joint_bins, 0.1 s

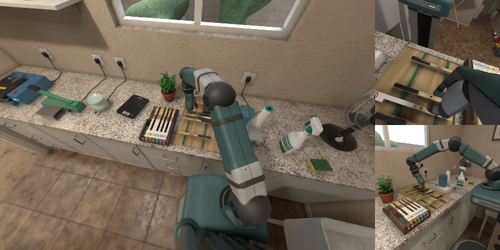R joints -28 52 65 84 -129, 560 228 127, 28 -39 -88, -90 23 -38, 9, tips 15 30 125, 15 64 126, 6 43 74. Torso joints 698. Base. Head 10 56. Camera 10 186 757, 55 10 -83, 17 -98 0

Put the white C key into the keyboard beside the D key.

135 139 113 148 110 22 128 128 128 128 128 128 128 128 128 128 128 128 128 128 128
